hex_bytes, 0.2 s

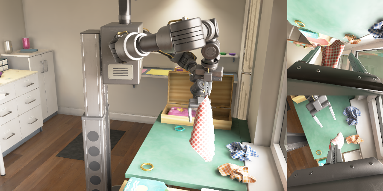R 283 370 1202, 6 96 26, 95 2 -32, 2. L 293 565 1348, -7 57 -82, 100 0 -8, 90. Base. Camera 742, 0 31 95, 100 -1 0

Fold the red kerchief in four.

7FA7FD7F87F97EC775F838008008008008008002DB800800800
